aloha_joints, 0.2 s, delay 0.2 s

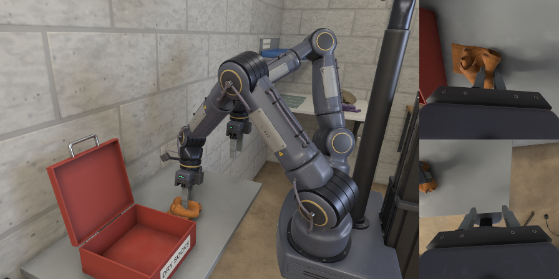R joints -28 19 0 110 -21 61 40, 375 -90 951, 1 0 -100, -1 -100 0, 59. L joints -22 44 -7 98 -32 53 43, 466 123 826, -1 19 -98, 5 -98 -19, 17. Torso joints 455. Base. Camera 82 844 1355, 37 -86 -35, -91 -40 3
[-0.389, 0.773, -0.118, 1.714, -0.555, 0.917, 0.750, 0.16, -0.488, 0.337, -0.003, 1.925, -0.360, 1.071, 0.701, 0.53, 0.455, 0.000, 0.000, 0.000]

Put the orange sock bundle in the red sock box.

[-0.384, 0.760, -0.117, 1.722, -0.552, 0.918, 0.742, 0.08, -0.488, 0.337, -0.003, 1.924, -0.360, 1.072, 0.701, 0.53, 0.455, 0.000, 0.000, 0.000]
